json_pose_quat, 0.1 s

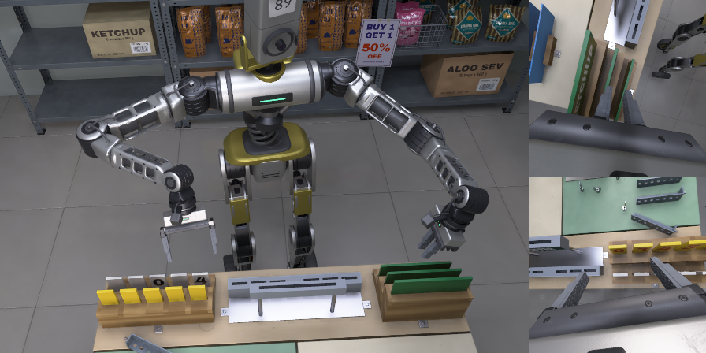R 452 -279 208, 50 2 -86, 5 -100 0, 110. L 547 331 199, -1 -34 -94, -100 6 -1, 20. Base. Camera 1230 -187 1322, -67 9 -74, 16 99 -2
{"right": {"position": [0.452, -0.279, 0.208], "rotation": [0.006, -0.965, -0.025, -0.260], "gripper": 0.110}, "left": {"position": [0.547, 0.331, 0.199], "rotation": [0.123, 0.673, -0.719, 0.121], "gripper": 0.020}, "base": [0.000, 0.000, 0.000]}

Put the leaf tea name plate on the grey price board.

{"right": {"position": [0.453, -0.278, 0.208]}, "left": {"position": [0.568, 0.336, 0.160], "rotation": [0.100, 0.660, -0.739, 0.092]}}
